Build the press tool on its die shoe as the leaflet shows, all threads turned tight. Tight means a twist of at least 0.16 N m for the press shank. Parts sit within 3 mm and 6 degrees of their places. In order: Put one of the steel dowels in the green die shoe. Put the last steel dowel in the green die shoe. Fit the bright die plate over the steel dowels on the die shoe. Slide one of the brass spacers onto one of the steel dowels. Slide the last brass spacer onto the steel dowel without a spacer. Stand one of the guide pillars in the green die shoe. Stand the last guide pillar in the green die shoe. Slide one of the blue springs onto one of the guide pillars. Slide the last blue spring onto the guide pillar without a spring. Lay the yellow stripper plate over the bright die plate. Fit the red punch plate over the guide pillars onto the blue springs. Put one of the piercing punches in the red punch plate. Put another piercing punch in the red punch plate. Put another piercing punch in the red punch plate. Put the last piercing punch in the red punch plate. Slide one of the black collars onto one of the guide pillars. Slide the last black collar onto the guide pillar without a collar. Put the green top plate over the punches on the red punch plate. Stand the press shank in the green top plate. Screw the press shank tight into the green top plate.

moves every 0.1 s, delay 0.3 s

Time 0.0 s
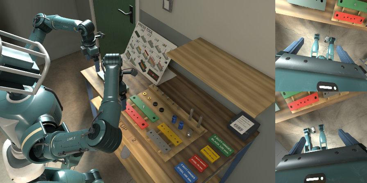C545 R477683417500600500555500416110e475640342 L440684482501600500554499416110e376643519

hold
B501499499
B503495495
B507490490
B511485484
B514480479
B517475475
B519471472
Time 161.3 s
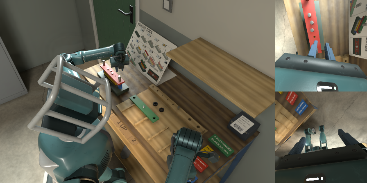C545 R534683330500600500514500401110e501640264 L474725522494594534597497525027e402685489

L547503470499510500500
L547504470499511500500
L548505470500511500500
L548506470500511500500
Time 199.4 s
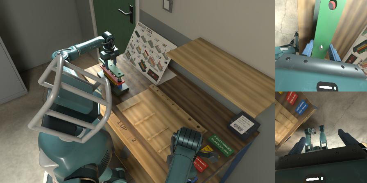C545 R534683331500600500514500401110e501640264 L457729534502600499581499558048e398679487

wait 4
L499497499
L499500499501499500500
L499502499
L499505499
L500507499
L500509499
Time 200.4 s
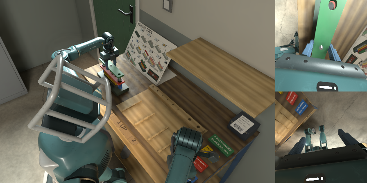C545 R534683331500600500514500401110e501640264 L457730534502600500581498559048e398679486

L500510499
L500508499
L500505500e501504501
L500502500
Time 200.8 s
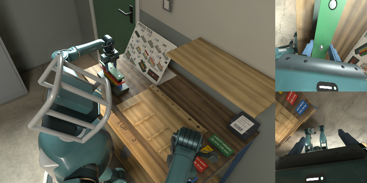C545 R534683331500600500514500401110e501640264 L457735534502600500581498559048e398679486

hold
L500497499
hold
hold
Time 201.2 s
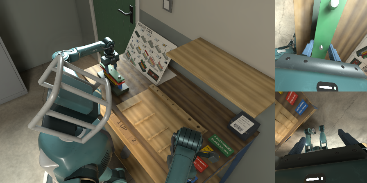C545 R534683331500600500514500401110e501641264 L457738534502600500581498559048e398680486

L500500499500500500511
hold
hold
hold
hold
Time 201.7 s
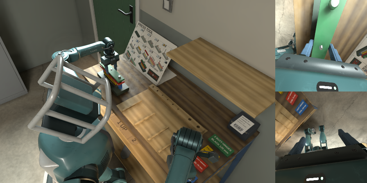C545 R534683330500600500514500401110e501641264 L457738534502600500581498559056e398680486

hold
L500495500
L501488500
L504480496500499500500
L509473491500498500500
L516475484500497500500
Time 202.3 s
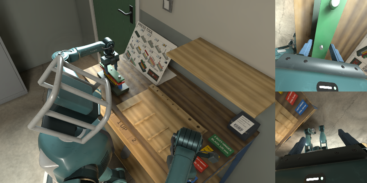C545 R534683331500600500514500401110e501641264 L457737534502600500581498559059e398680486

L524483477500496500500
L531492470500495500486e512502507
L536497465500494501500e515506509
L537500463500493500500
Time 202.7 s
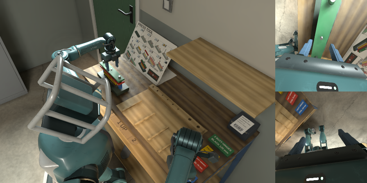C545 R534683330500600500514500401110e501641264 L461728530502600500579498561059e399678487

L538501462500493500500
L538500463499493500500
L538500463499493500500
L538500462500493500500
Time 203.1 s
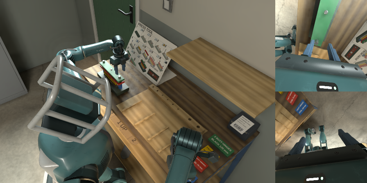C545 R534683331500600500514500401110e501640264 L475726516501600501574499567045e404680490

L538500462500494500500
L538500462500494500500
L539500463500493499500
L539500463500493499500
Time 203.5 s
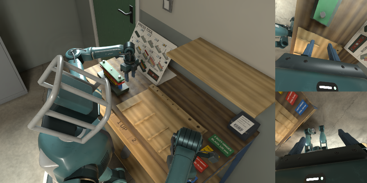C545 R534683331500600500514500401110e501640264 L491726500501600500567499575045e416681495

L538500462500493500500
L538500462500493500500
L538500463500493500500e549506496
L538500463499493500500
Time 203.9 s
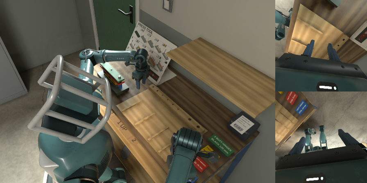C545 R534683331500600500514500401110e501640264 L507726484501600500559499581045e434685498

L538499463500493499500
L537500462500494499500
L538500462500494500500
L538500463500493500500
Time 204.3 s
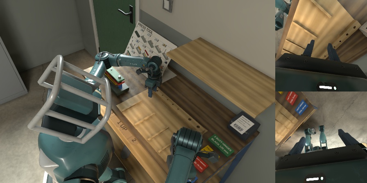C545 R534683331500600500514500401110e501640264 L524725468501600500551500586045e456688496

L538500463500493499500
L538500462500494499500
L538500462500494500500
L537502463500493500500
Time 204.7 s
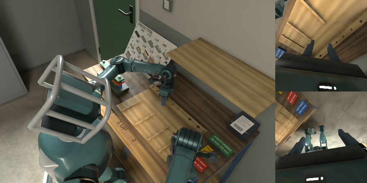C545 R534683331500600500514500401110e501640264 L540725453500600500542500591045e476690489

L537504463500493499500
L535511466500494499500
L530521470500495499500
L523531477500496499500
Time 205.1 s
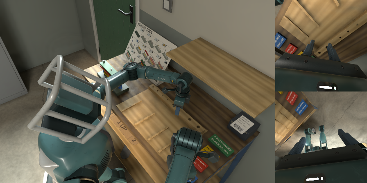C545 R534683330500600500514500401110e501640264 L556726437500600500533500594045e494690475

L516536485
L509534492500499500500
L503526497
L501516500
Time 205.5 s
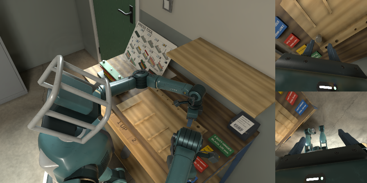C545 R534683330500600500514500401110e501640264 L569733424500600500525500597045e505692461

L500507501
hold
hold
hold
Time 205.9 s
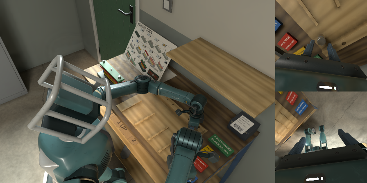C545 R534683331500600500514500401110e501640264 L571745421500600500524500597045e506697458

L500500500
hold
L500501501
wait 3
L500502500
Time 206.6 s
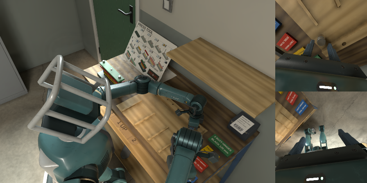C545 R534683330500600500514500401110e501640264 L571745422501600500524500597045e506697459

L500505500500499499500
L500510500
L500514500499500500500
L500513500499500500500
L500510500
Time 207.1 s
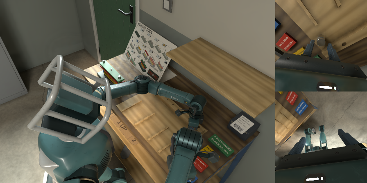C545 R534683330500600500514500401110e501640264 L571746422501600500524500597045e505697459

hold
L500502500
hold
L500500500500500500475
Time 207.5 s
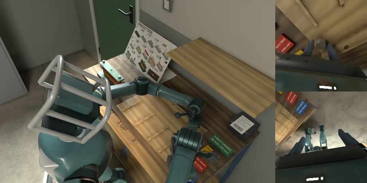C545 R534683330500600500514500401110e501640264 L571751422501600499524501597045e505700459

hold
hold
hold
hold
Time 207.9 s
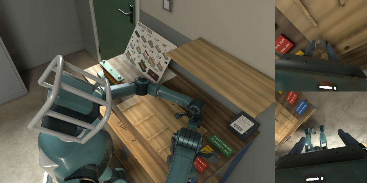C545 R534683330500600500514500401110e501640264 L571752422501600499524501597035e505700459

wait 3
L500498500
L500495500
L499490501
L496486502500498500500
L491482507500496500500
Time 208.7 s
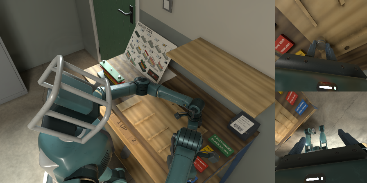C545 R534683331500600500514500401110e501640264 L571752422501600499524501597030e505700459

L484479513500493500500
L476476520500490500500
L468475525500487500500
L464474529500484501500
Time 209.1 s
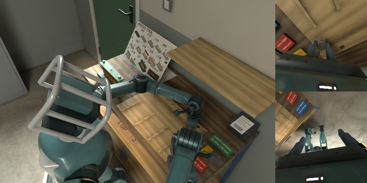C545 R534683330500600500514500401110e501640264 L568746424501600499520500598030e504698461

L462473531500483501500
L462473532500483501500
L461473533500483500500
L461473533500483500500
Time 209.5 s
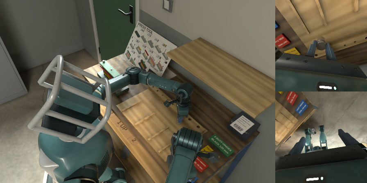C545 R534683331500600500514500401110e501640264 L555735435501600500499501600030e494695474

L462474533500483501500
L463477533500483501500
L463479534500483501500
L463482534500483500500
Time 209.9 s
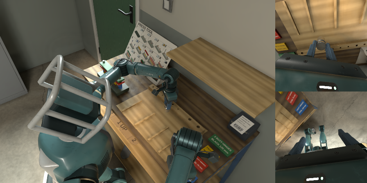C545 R534683331500600500514500401110e501640264 L538724448502600500475501597030e479691487

L463486534500483500500
L464490534500482500500
L465494534500483501500
L465497535500483501500
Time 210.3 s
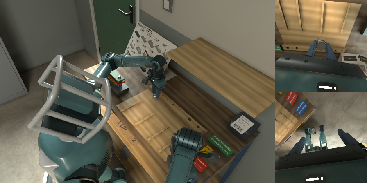C545 R534683331500600500514500401110e501640264 L523716463502600500452501588030e462688495

L465499534500483500500
L465499535500483500500
L465499535500483500500
L466499535500483500500
